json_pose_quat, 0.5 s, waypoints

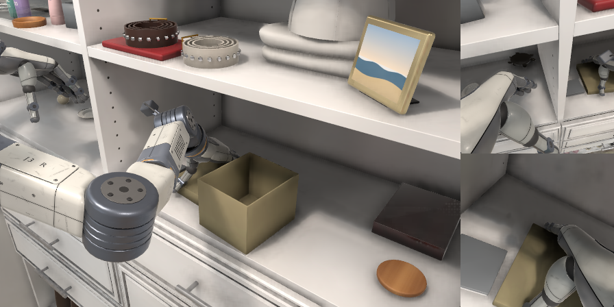R 497 -249 9, 6 22 -97, 99 -10 4, 96, tips 15 -37 106, 24 133 108, 4 135 117, -16 135 107, -37 121 88. L 319 -28 181, 9 -46 -88, -99 -15 -2, 96, tips 15 12 123, 21 -106 124, 4 -106 125, -13 -107 122, -28 -104 102. Camera -56 -760 481, 69 54 -48, 62 -79 0
{"right": {"position": [0.497, -0.249, 0.009], "rotation": [0.060, -0.736, -0.668, -0.096], "gripper": 0.096, "thumb": [0.015, -0.037, 0.106], "index": [0.024, 0.133, 0.108], "middle": [0.004, 0.135, 0.117], "ring": [-0.016, 0.135, 0.107], "little": [-0.037, 0.121, 0.088]}, "left": {"position": [0.319, -0.028, 0.181], "rotation": [0.150, 0.733, -0.635, 0.192], "gripper": 0.096, "thumb": [0.015, 0.012, 0.123], "index": [0.021, -0.106, 0.124], "middle": [0.004, -0.106, 0.125], "ring": [-0.013, -0.107, 0.122], "little": [-0.028, -0.104, 0.102]}}

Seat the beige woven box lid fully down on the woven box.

{"right": {"position": [0.408, -0.239, 0.005], "rotation": [0.061, -0.742, -0.660, -0.101], "thumb": [0.015, -0.036, 0.106], "index": [0.024, 0.135, 0.106], "ring": [-0.016, 0.133, 0.109], "little": [-0.038, 0.123, 0.085]}, "left": {"rotation": [0.149, 0.733, -0.635, 0.192]}}
